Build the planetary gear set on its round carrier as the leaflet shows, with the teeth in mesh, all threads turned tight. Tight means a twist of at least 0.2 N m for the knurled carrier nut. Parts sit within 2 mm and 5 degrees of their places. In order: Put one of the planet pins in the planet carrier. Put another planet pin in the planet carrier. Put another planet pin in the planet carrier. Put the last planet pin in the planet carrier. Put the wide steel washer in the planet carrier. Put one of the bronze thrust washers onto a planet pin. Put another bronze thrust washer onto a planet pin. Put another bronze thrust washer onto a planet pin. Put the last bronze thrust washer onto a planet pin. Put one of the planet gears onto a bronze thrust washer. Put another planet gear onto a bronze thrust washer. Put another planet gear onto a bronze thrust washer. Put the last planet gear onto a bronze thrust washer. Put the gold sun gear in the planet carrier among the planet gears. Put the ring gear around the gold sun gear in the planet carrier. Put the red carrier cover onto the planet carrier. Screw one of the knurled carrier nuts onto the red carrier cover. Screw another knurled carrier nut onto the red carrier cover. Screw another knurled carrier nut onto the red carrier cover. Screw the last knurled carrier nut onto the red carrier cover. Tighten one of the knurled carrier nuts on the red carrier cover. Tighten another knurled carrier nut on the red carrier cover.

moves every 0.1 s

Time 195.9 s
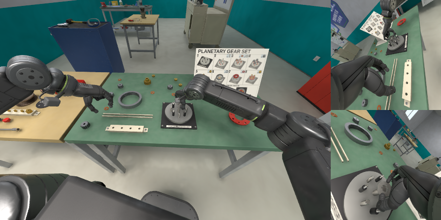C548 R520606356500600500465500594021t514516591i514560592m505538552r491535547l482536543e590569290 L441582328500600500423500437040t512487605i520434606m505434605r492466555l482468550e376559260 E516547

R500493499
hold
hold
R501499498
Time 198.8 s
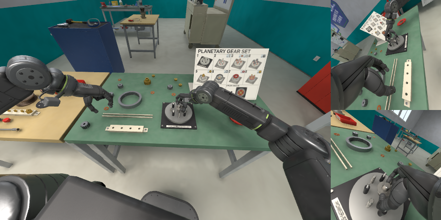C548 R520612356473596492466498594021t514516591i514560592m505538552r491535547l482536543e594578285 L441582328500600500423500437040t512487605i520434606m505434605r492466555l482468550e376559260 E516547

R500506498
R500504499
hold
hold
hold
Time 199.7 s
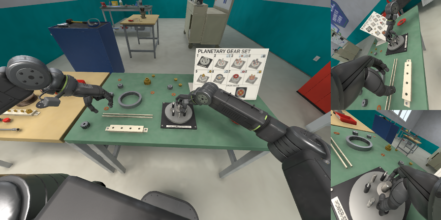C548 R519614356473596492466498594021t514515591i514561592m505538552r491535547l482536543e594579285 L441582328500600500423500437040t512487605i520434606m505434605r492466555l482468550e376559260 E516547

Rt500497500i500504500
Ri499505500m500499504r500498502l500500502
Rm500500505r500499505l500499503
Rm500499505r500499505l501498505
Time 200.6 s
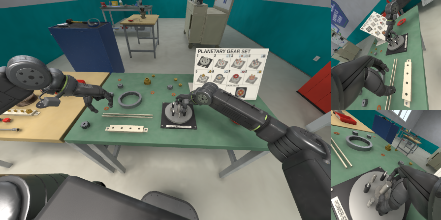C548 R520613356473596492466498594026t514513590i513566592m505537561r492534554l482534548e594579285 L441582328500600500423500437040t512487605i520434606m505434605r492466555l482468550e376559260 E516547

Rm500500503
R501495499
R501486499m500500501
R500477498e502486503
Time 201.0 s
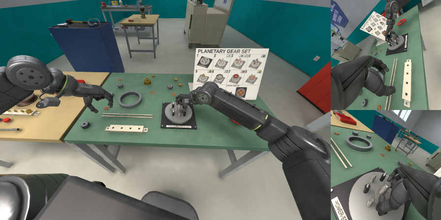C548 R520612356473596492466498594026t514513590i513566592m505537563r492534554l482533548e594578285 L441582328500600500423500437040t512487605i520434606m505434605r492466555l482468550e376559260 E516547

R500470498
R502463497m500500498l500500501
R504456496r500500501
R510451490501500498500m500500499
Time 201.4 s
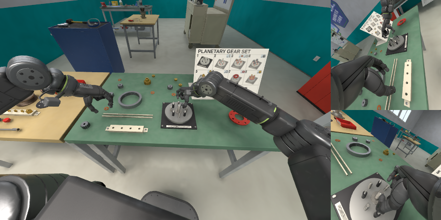C548 R520600356473596493466498594026t514513590i513566592m505537562r492534554l482533549e595572287 L441582328500600500423500437040t512487605i520434606m505434605r492466555l482468550e376559260 E516547

R519450482501500494500r500500501
R529456474502500491500e523465488
R536466466503500489500e532460479
R542477461503500487500e536456470
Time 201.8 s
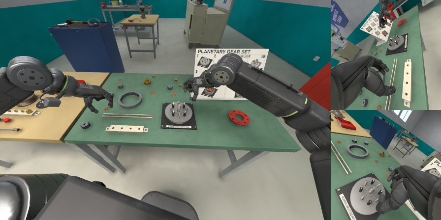C548 R529585348482598496467498594026t514513590i513566592m505537562r492534555l482533549e603561283 L441583328500600500423500437040t512487605i520434606m505434605r492466555l482468550e376559260 E516547

R546488458503500486500e536462464
R547494457502500487500
R548498456502500490500
R548499456501500493500
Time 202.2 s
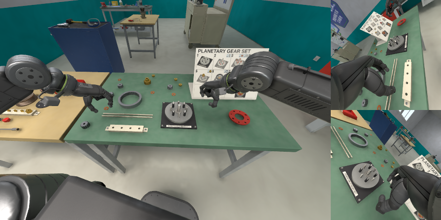C548 R545581334497600500467499594026t514513590i513566592m505537562r492534555l482533549e616550269 L441582328500600500423500437040t512487605i520434606m505434605r492466555l482468550e376559260 E516547

R549500456
R549500457
R549501457
R549500457
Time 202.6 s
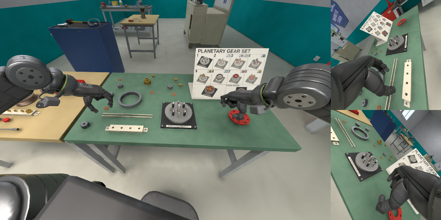C548 R562581319500600501467499594026t514513590i513566592m505537562r492534555l482533549e626552249 L440582328500600500423500437040t512487605i520434606m505434605r492466555l482468550e376559260 E516547

R549501456
R549500457
R549500457
R549500457
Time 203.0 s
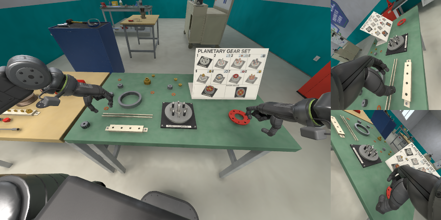C548 R579581305500600501467499594026t514513590i513566592m505537562r492534555l482533549e631554223 L440582328500600500423500437040t512487605i520434606m505434605r492466555l482468550e376559260 E516547

R549501457
R548500458
R546500459
R540501464
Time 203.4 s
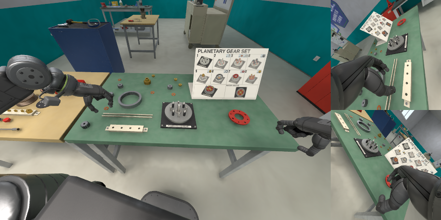C548 R596581290500600501467499594026t514513590i513566592m505537562r492534555l482533549e627554200 L441582329500600500423500437040t512487605i520434606m505434605r492466555l482468550e376559261 E516547

R530503473
R519504483
hold
hold
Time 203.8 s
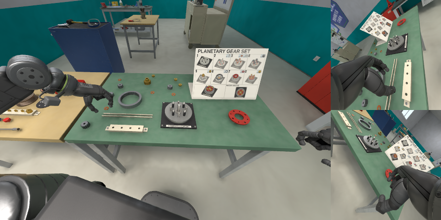C548 R604582283500600501467499594026t514513590i513566592m505537562r492534555l482533549e623554190 L441582329500600500423500437040t512487605i520434606m505434605r492466555l482468550e376559261 E516547

hold
R500500499
hold
B503502502
B511508509
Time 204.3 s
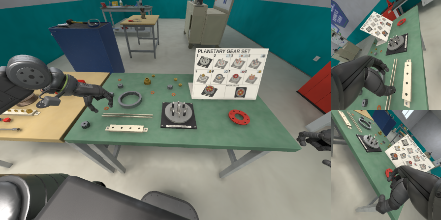C548 R604582283500600500467500594026t514513590i513566592m505537562r492534555l482533549e623554190 L440582329500600500423500437040t512487605i520434606m505434605r492466555l482468550e376559261 E516547

B523516518
B534523527
B542529534
B547534538
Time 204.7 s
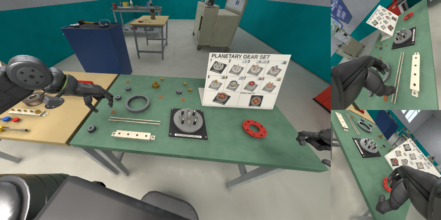C548 R604582284500600500467500594026t514513590i513566592m505537562r492534555l482533549e622554191 L440582329500600500423500437040t512487605i520434606m505434605r492466555l482468550e375559261 E516547

B549535540
B547534538
B542530534
R500499497 B534524528
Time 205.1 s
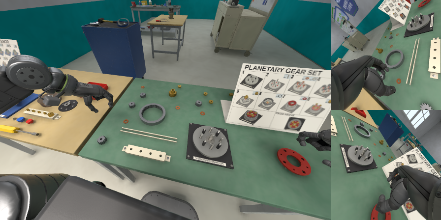C548 R604582283500600500467500594026t514513590i513566592m505537562r492534555l482533549e623554189 L441582328500600500423500437040t512487605i520434606m505434605r492466555l482468550e376559260 E516547

B524516520
B512508510
hold
hold
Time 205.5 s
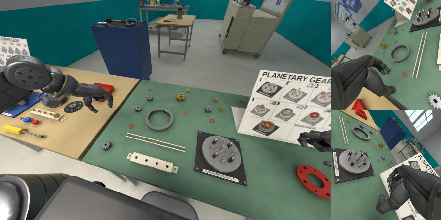C548 R604582282500600500467500594026t514513590i513566592m505537562r492534555l482533549e623554188 L441582328500600500423500437040t512487605i520434606m505434605r492466555l482468550e376559259 E516547

hold
hold
hold
hold
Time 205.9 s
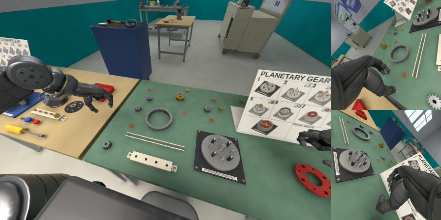C548 R604582283500600500467500594026t514513590i513566592m505537562r492534555l482533549e623554190 L441582329500600500423500437040t512487605i520434606m505434605r492466555l482468550e376559261 E516547

hold
hold
E488504
E462513
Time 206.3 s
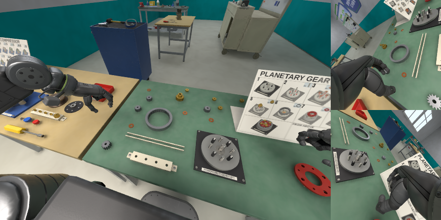C548 R604582284500600500466500594026t514513590i513566592m505537562r492534555l482533549e623554191 L440582328500600500423500436040t512487605i520434606m505434605r492466555l482468550e376559260 E515548

E430524
E408531
E406532
E426525
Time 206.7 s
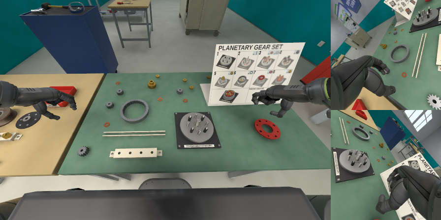C555 R582580316500600500437500578026t514513590i513566592m505537562r492534555l482533549e630553234 L412580304500600500448500414040t512487605i520434606m505434605r492466555l482468550e374557218 E496554

hold
hold
hold
hold
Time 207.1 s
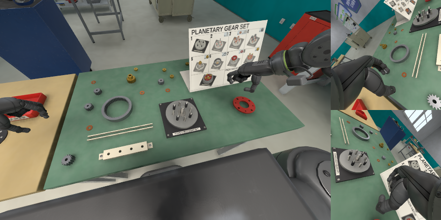C558 R569579327500600500426500567026t514513590i513566592m505537562r492534555l482533549e629552254 L403579290500600500462500408040t512487605i520434606m505434605r492466555l482468550e378557200 E488557

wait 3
Li500499500
Lt501505501i499494501m500508496
Lt500513501i496486501m499521485
Lt500519499i495481499m500527469
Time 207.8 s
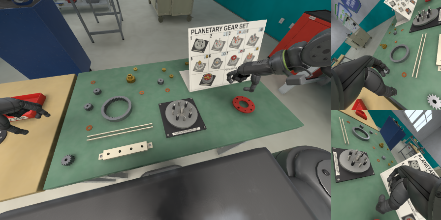C558 R569579327500600500426500567026t514513590i513566592m505537562r492534555l482533549e629552254 L403579290500600500462500408046t512495606i518424607m504449596r492466555l482468550e378557200 E487557

Lt500518498i495483497m500521466
Lt500512498i496490497m501509473
hold
Lm500500494
